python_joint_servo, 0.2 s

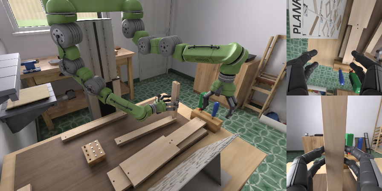R joints -35 -8 47 32 123 -62 -10, 425 275 182, 9 100 2, 100 -9 3, 40, tips 19 -27 145, 18 29 146, -18 29 146, -18 -27 146. L joints 5 61 25 14 43 -123 50, 707 255 288, 0 0 -100, -98 -21 0, 89, tips 18 52 147, 18 -52 147, -18 -52 147, -18 52 147. Torso joints 799. Base. Camera 963 -342 700, -70 49 -52, 58 82 -1
right.servo_j([-0.607, -0.135, 0.814, 0.566, 2.154, -1.085, -0.171])
right.gripper.move(0.040)
right.move_thumb(0.019, -0.027, 0.145)
right.move_index(0.018, 0.029, 0.146)
right.move_middle(-0.018, 0.029, 0.146)
right.move_ring(-0.018, -0.027, 0.146)
left.servo_j([0.089, 1.063, 0.436, 0.241, 0.745, -2.152, 0.865])
left.gripper.move(0.089)
left.move_thumb(0.018, 0.052, 0.147)
left.move_index(0.018, -0.052, 0.147)
left.move_middle(-0.018, -0.052, 0.147)
left.move_ring(-0.018, 0.052, 0.147)
torso.move(0.799)
base.move(0.000, 0.000, 0.000)

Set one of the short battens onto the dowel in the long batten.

right.servo_j([-0.611, -0.143, 0.815, 0.572, 2.157, -1.082, -0.175])
right.gripper.move(0.026)
right.move_thumb(0.019, 0.015, 0.122)
right.move_index(0.018, -0.028, 0.107)
right.move_middle(-0.018, -0.028, 0.108)
right.move_ring(-0.018, 0.028, 0.109)
left.servo_j([0.089, 1.069, 0.425, 0.242, 0.742, -2.147, 0.862])
left.move_thumb(0.018, 0.053, 0.147)
left.move_ring(-0.018, 0.053, 0.147)
